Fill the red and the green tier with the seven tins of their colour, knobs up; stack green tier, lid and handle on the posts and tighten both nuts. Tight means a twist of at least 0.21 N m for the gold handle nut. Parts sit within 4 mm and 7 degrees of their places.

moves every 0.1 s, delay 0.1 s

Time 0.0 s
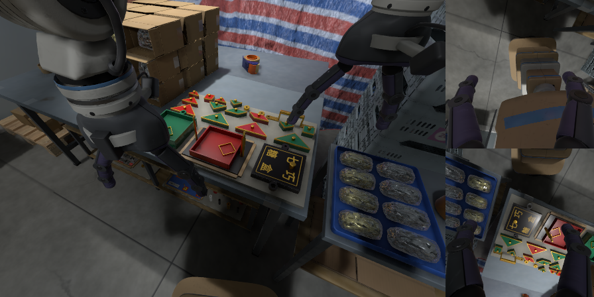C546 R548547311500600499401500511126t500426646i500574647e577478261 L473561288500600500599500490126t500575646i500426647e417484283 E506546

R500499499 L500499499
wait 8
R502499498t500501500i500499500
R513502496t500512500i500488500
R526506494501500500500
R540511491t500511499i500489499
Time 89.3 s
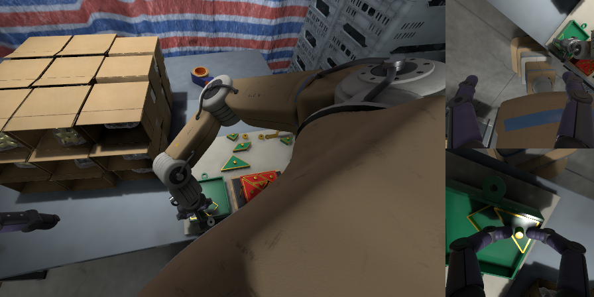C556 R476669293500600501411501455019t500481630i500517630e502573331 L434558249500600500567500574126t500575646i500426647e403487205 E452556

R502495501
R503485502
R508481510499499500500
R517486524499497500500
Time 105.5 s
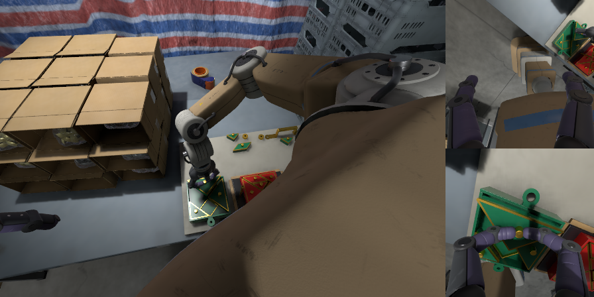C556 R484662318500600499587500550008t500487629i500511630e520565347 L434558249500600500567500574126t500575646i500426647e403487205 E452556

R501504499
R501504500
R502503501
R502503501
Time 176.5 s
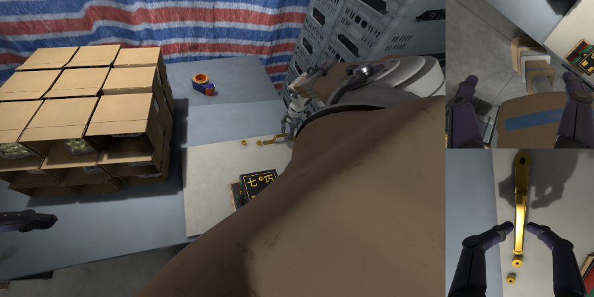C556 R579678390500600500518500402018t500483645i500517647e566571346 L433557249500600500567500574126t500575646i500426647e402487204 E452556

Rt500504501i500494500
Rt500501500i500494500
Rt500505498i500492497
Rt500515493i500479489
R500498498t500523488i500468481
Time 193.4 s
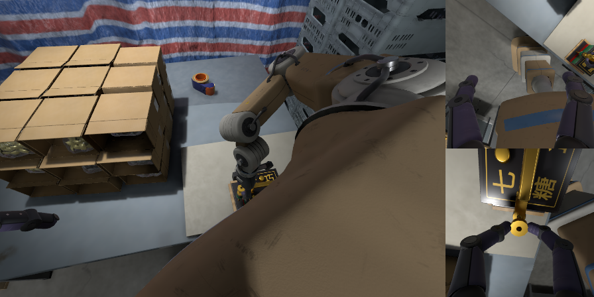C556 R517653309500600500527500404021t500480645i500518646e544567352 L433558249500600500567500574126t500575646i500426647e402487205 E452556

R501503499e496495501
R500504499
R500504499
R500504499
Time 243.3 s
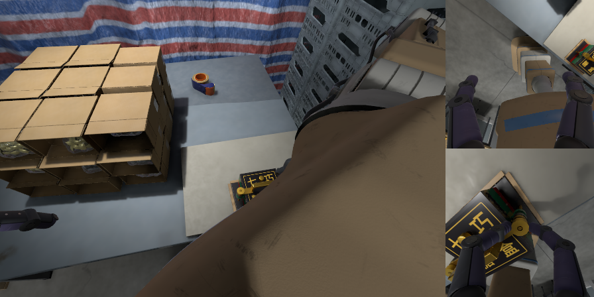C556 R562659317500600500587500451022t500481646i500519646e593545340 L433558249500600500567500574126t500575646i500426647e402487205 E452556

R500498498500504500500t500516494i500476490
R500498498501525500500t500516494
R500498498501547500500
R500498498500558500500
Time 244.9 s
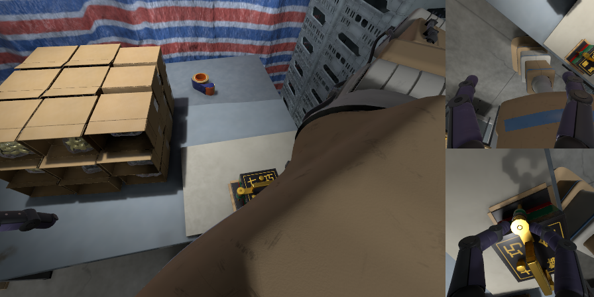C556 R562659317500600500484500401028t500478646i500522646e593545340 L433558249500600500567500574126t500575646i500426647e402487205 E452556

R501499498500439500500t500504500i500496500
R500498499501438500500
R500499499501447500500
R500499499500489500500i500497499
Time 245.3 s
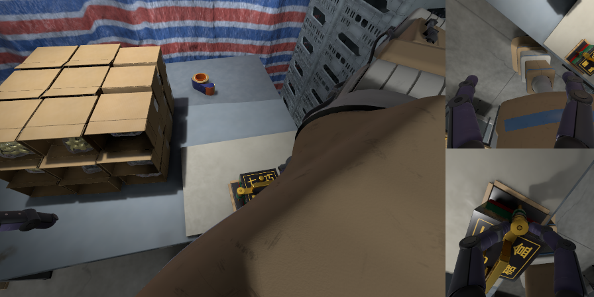C556 R562659317500600500567500426024t500479646i500520646e593545340 L433558249500600500567500574126t500575646i500426647e402487205 E452556

R500499499500534500500t500507497i500487495
R500498499500556500500t500514494i500478491
R500498498500561500500t500516493i500476489
R500498499500562500500t500516494i500476490
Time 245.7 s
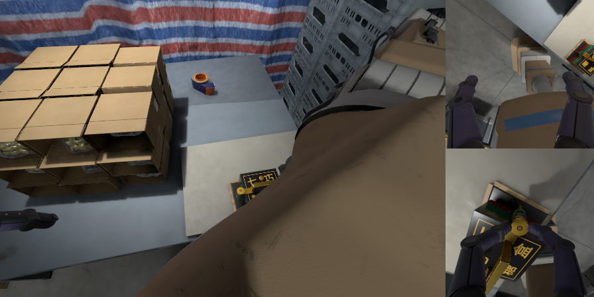C556 R562659317500600500548500412021t500481645i500519646e593545340 L433558249500600500567500574126t500575646i500426647e402487205 E452556

R500498499500561500500
R500498499500561500500
R500498498500558500500t500512496i500482493
R500498498501536500500t500504499i500494498
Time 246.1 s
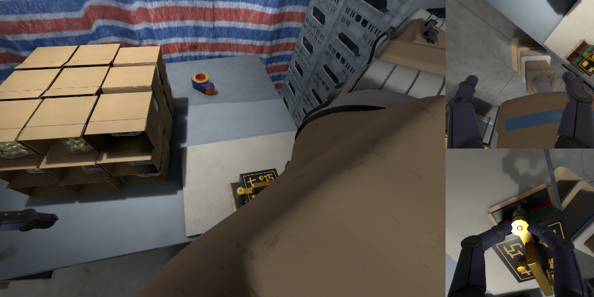C556 R562659317500600500461500408020t500481645i500518646e593545340 L433558249500600500567500574126t500575646i500426647e402487204 E452556

R500498498500510500500t500499500i500501500
R500498499500478500500t500497500i500503500
R500498499500453500500i500503500
R500498498500440500500
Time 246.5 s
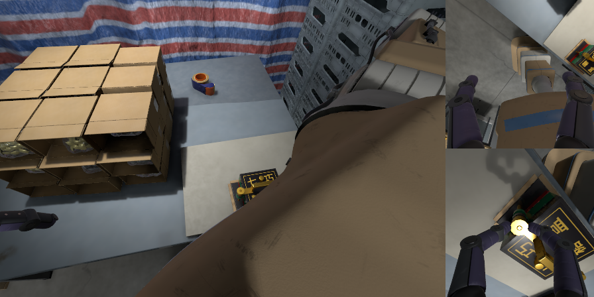C556 R562659317500600500444500417024t500479646i500520646e593545340 L433558249500600500567500574126t500575646i500426647e402487204 E452556

R500499498500438500500
R501499499500439500500
R501499499501439500500t500504501i500497501
R500499499501439500500
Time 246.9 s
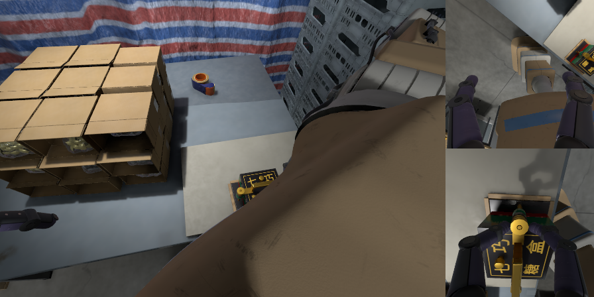C556 R562659317500600499528500404027t500478646i500522646e593545340 L433558249500600500567500574126t500575646i500426647e402487205 E452556

R500499498500447500500t500499500i500496500
R500498498500488500500t500504498i500495498
R500498499500532500500t500510495i500486494
R500498499500555500500t500517493i500478490
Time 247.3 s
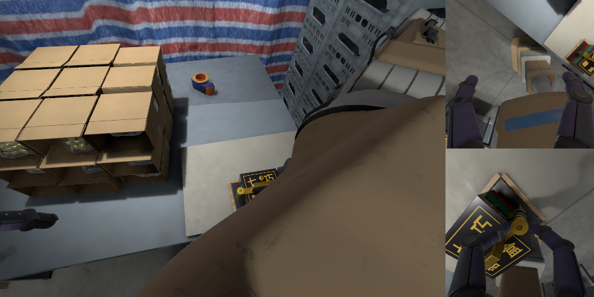C556 R562659317500600500578500437024t500479646i500519647e593545340 L433558249500600500567500574126t500575646i500426647e402487205 E452556

R500499499500562500500t500517493i500477489
R500498499500562500500i500476490
R500498499500561500500t500516494
R500498499500561500500i500477490
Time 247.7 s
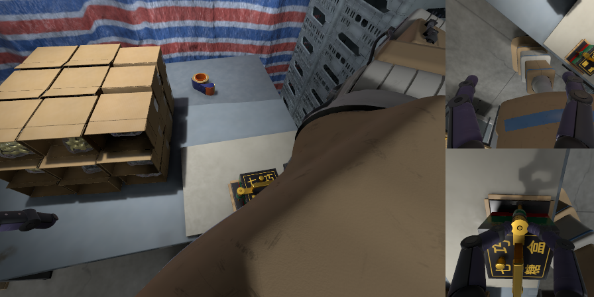C556 R562659317500600500505500400020t500481645i500518646e593545340 L433558249500600500567500574126t500575646i500426647e402487204 E452556

R500498498500557500500t500512496i500482493
R500498498500537500500t500504499i500494498
R500498498500510500500t500499500i500501500
R500498498500478500500t500497500i500503500
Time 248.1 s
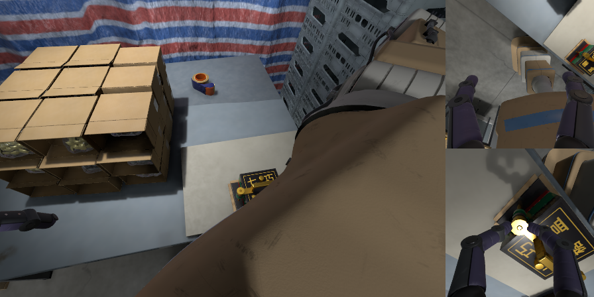C556 R562659317500600500436500424021t500481646i500518646e593545340 L433558249500600500567500574126t500575646i500426647e402487204 E452556

R500498498500453500500i500503500
R500499499501441500500
R500499499501439500500t500500499
R501499499500439500500
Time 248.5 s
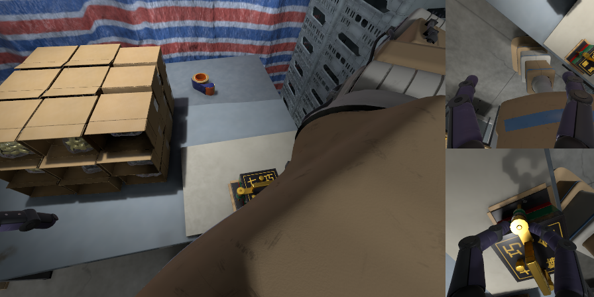C556 R562659317500600500484500401027t500477646i500521646e593545340 L433558249500600500567500574126t500575646i500426647e402487204 E452556

R501498499500439500500t500504501i500496501
R500498499501439500500t500503501
R500499498501447500500t500500501
R500499498500488500500t500504498i500492497
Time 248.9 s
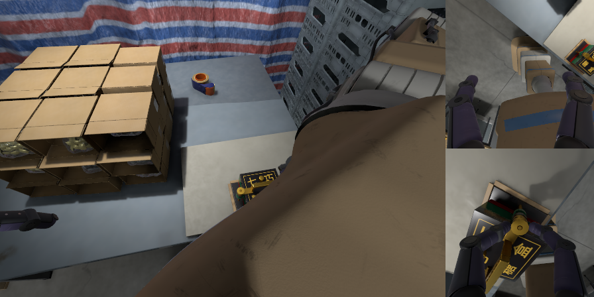C556 R562659317500600500567500426025t500479646i500521647e593544340 L433558249500600500567500574126t500575646i500426647e402487205 E452556

R500499499500533500500t500511495i500483492
R500498499500556500500t500517493i500476489
R500498499500561500500i500477490
R500498499500560500500t500517494i500476490
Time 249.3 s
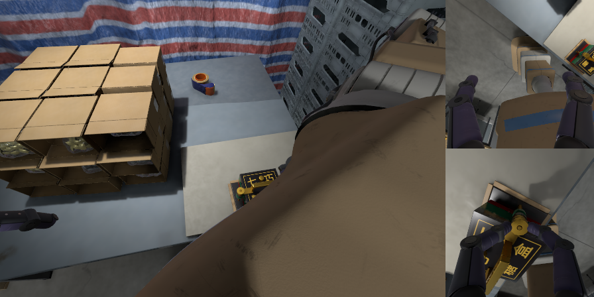C556 R562659317500600500547500412021t500481645i500518646e593545340 L433558249500600500567500574126t500575646i500426647e402487205 E452556

R500498499500561500500
R500498499500561500500t500516494
R500498498500557500500t500512496i500481493
R500498498500537500500t500504499i500493498
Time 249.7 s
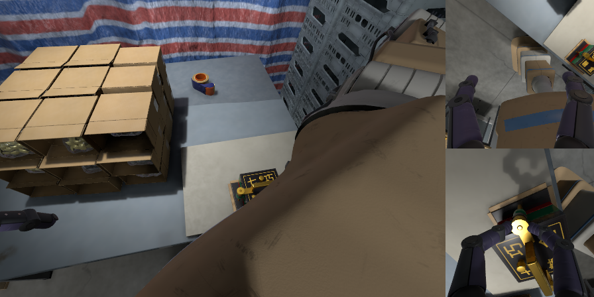C556 R562659317500600500462500408020t500482645i500518646e593545340 L433558249500600500567500574126t500575646i500426647e402487204 E452556

R500498498500510500500t500499500i500501500
R500498498500478500500t500497500i500503500
R500498498500453500500t500497500i500504500
R500498499500441500500
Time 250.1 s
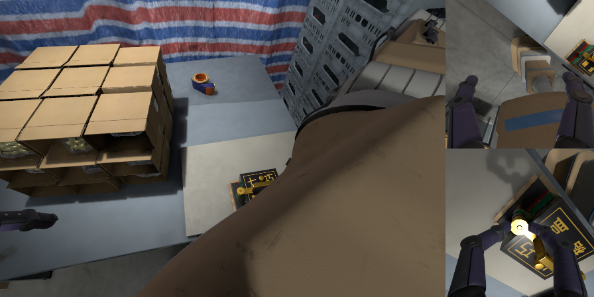C556 R562659317500600500445500417024t500479646i500520647e593545340 L433558249500600500567500574126t500575646i500426647e402487204 E452556

R500499499500440500500t500499499
R501499499500438500500
R501499499501438500500t500505500i500495500
R500499499501439500500t500503501
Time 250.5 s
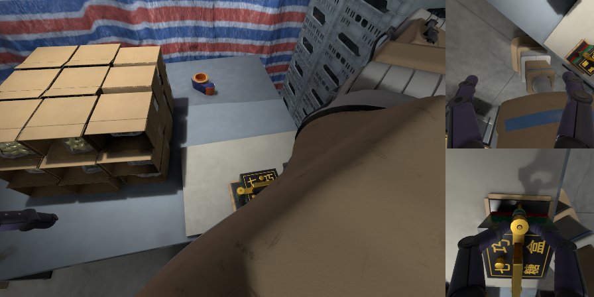C556 R562659317500600500517500401029t500477646i500523647e593545340 L433558249500600500567500574126t500575646i500426647e402487205 E452556

R500499498500443500500t500503501
R500498498500462500500t500502499i500495498
R500498499t500509496i500486494
Rt500515493i500478490
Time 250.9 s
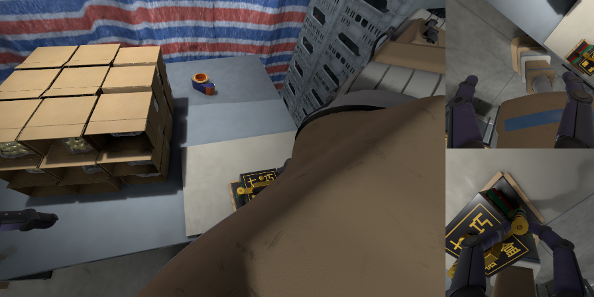C556 R562659317500600500586500450023t500479646i500520647e593545340 L433558249500600500567500574126t500575646i500426647e402487205 E452556

Rt500516493i500477490
R500498499500503500500t500518492i500473487
R500498499500520500500t500521490i500469484
R500498499500538500500i500468484
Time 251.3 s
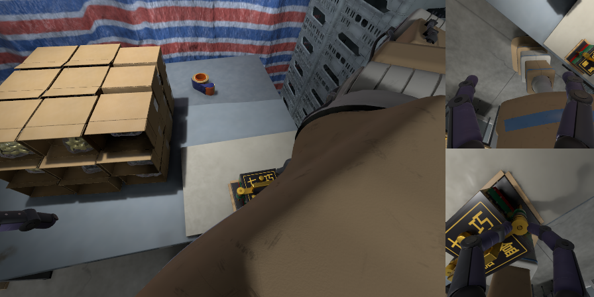C556 R562659317500600500587500450020t500481645i500518646e593545340 L433558249500600500567500574126t500575646i500426647e402487204 E452556

R500498499501547500500t500523490i500467483
R500498499501549500500
R500498499500549500500
R500498499500550500500
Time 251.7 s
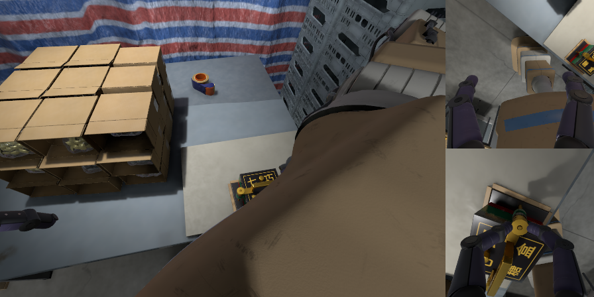C556 R562659317500600500542500409019t500482645i500518646e593545340 L433558249500600500567500574126t500575646i500426647e402487204 E452556

R500498499500549500500
R500498498500549500500
R501497498500549501500
R500497498500545501500t500517493i500474489
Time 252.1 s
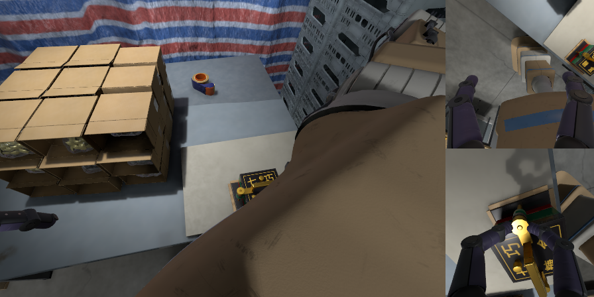C556 R562659317500600500471500404019t500482645i500518646e593545340 L433558249500600500567500574126t500575646i500426647e402487204 E452556

R500498498500530500500t500506498i500491497
R500498498500509500500t500499500i500501500
R500498498500480500500t500497500i500503500
R501498498500456500500i500503500
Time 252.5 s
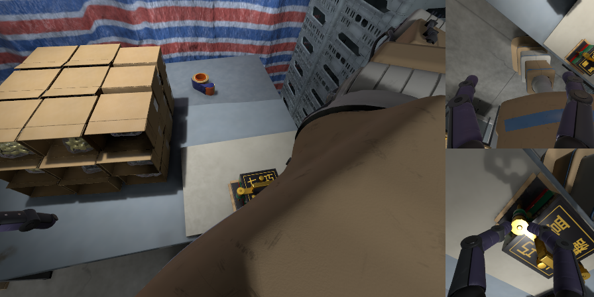C556 R562659317500600500434500425022t500480646i500519646e593545340 L433558249500600500567500574126t500575646i500426647e402487204 E452556

R500498499500444500500
R500499499501442499500
R500499499501441500500
R500499498500442500500t500499500i500502500
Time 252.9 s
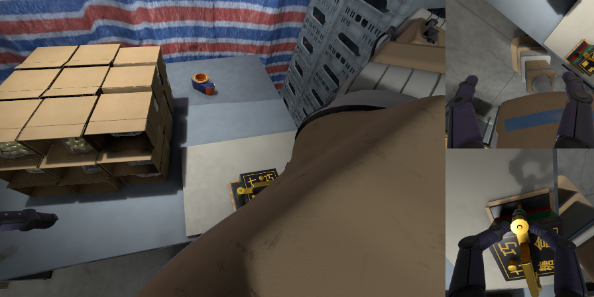C556 R562659317500600500501500400027t500478645i500521646e593545340 L433558249500600500567500574126t500575646i500426647e402487204 E452556

R501498499500442500500t500498500
R500498499500446500500t500503501i500496501
R500499499501466500500i500496501
R500499499501487500500i500496500
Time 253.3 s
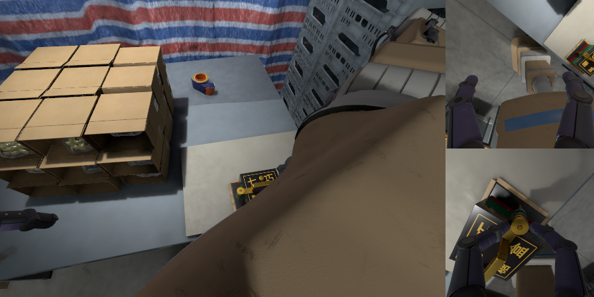C556 R562659317500600499574500433029t500477646i500522646e593545340 L433558249500600500567500574126t500575646i500426647e402487205 E452556

Rt500505500i500500499
Rt500506498i500491497
Rt500515494i500477491
Rt500522489i500465483
Rt500524488i500464481
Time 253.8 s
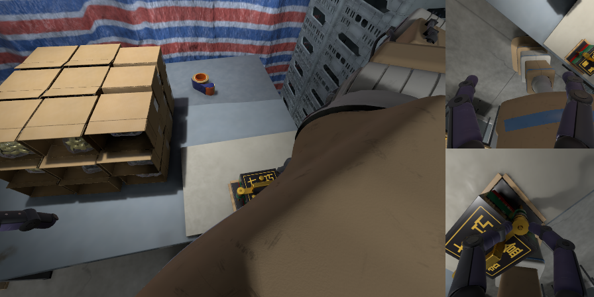C556 R562659317500600500581500442021t500482646i500520646e593545340 L433558249500600500567500574126t500575646i500426647e402487205 E452556

Ri500464481
hold
R500498498500501500500
R500498498500505500500
R500498498500508500500
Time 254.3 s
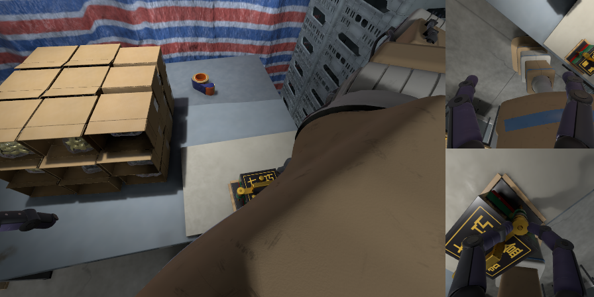C556 R562659317500600500581500442019t500482646i500518646e593545340 L433558249500600500567500574126t500575646i500426647e402487204 E452556

R500498498500511500500
R500498498500512500500
R500498498500511500500
R500498498500511500500
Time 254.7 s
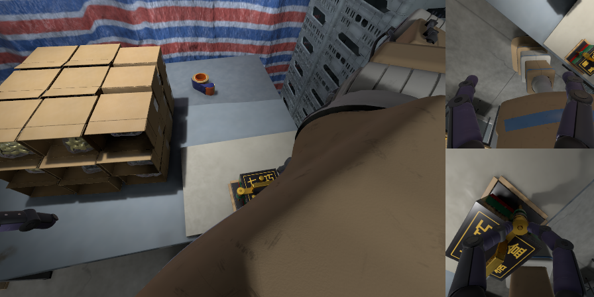C556 R562659317500600500572500430019t500482646i500518646e593545340 L433558249500600500567500574126t500575646i500426647e402487204 E452556

R500498498500512500500
R500498498500512500500
R500498498500512500500
R500498498500511500500
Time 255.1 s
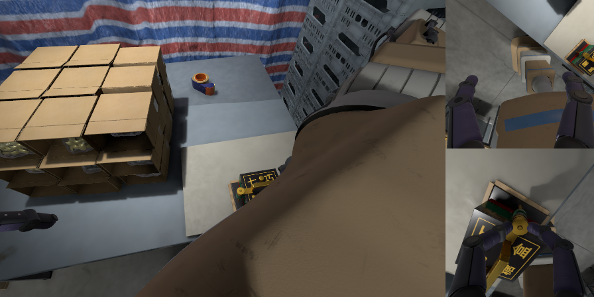C556 R562659317500600500559500419019t500482646i500518646e593545340 L433558249500600500567500574126t500575646i500426647e402487204 E452556

R500498498500511500500
R500498498500511500500
R500498498500512500500
R500498498500511500500
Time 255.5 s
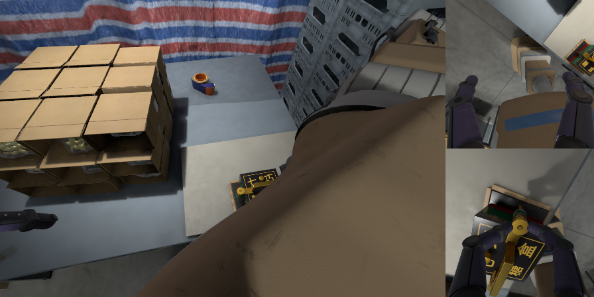C556 R562659317500600500545500411019t500482646i500518646e593545340 L433558249500600500567500574126t500575646i500426647e402487204 E452556

R500498498500508500500
R500498498500506500500
R500498498500505500500
R500498498501504500500
